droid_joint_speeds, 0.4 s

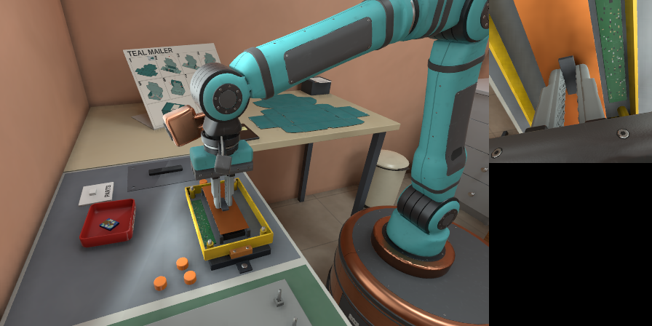R joints -41 13 96 0 72 92, 597 466 54, -1 0 -100, 78 63 -1, 13. Base. Camera 414 875 395, 28 -83 -49, -94 -33 2

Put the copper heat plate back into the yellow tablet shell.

[0.00, 0.01, 0.02, 0.00, -0.03, 0.00, 1.00, 0.000, 0.000, 0.000]
